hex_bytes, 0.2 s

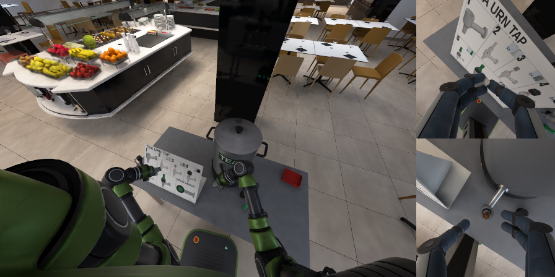R 80 787 293, -4 99 13, 95 0 30, 54, tips 0 -36 145, 12 35 147, -12 35 146. L -298 712 335, 2 90 43, 94 -16 30, 0, tips 0 10 145, 12 -9 147, -12 -4 145. Base. Camera 991, 0 78 63, 100 0 0

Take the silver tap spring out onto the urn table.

8057F98B2800800800C1080086680080079A80080079A800803802803800800800FFF800800800800800800800800800800800800
